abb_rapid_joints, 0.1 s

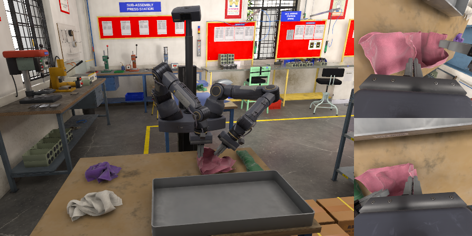R joints -13 61 11 78 -36 55 44, 533 -19 105, 0 -1 -100, 1 -100 1, 2. L joints 44 71 57 97 -51 44 28, 485 81 82, 0 -65 -76, 0 -76 65, 2. Torso joints 581. Base. Camera 1583 -213 665, -95 7 -32, 8 100 -3
T_ROB_R: MoveAbsJ [-13.4,60.9,11.1,77.8,-36.4,55.3,43.7], vmax, fine, tool0;
T_ROB_R: g_MoveTo 2.2;
T_ROB_L: MoveAbsJ [44.2,71.4,56.6,97.3,-50.7,43.9,28.0], vmax, fine, tool0;
T_ROB_L: g_MoveTo 2.1;
Set_torso [581.1];
Set_base [0.0,0.0,0.0];

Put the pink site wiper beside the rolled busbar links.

T_ROB_R: MoveAbsJ [-15.8,62.6,10.9,75.5,-36.1,57.0,45.1], vmax, fine, tool0;
T_ROB_R: g_MoveTo 0.0;
T_ROB_L: MoveAbsJ [44.9,71.6,54.7,96.7,-51.9,43.8,26.8], vmax, fine, tool0;
T_ROB_L: g_MoveTo 5.2;
Set_base [0.0,0.1,0.0];
